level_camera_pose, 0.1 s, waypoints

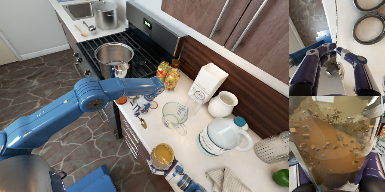R 101 643 176, -70 2 71, 71 -6 70, 57, tips 0 -45 143, 12 30 144, -12 29 145. L 13 706 414, -36 92 -16, 87 40 30, 0, tips 0 7 144, 12 -8 146, -12 -7 146. Camera 1681, 6 79 62, 100 -8 0
R525661294430502571571494570057t500500500i500500500m500500500 L503677353464592484587540530000t500500500i500500500m500500500

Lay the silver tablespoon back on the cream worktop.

R525660294430503571571493570042t500539491i500470491m500470491 L502683353466593484588537530000t500491496i500507497m500509495
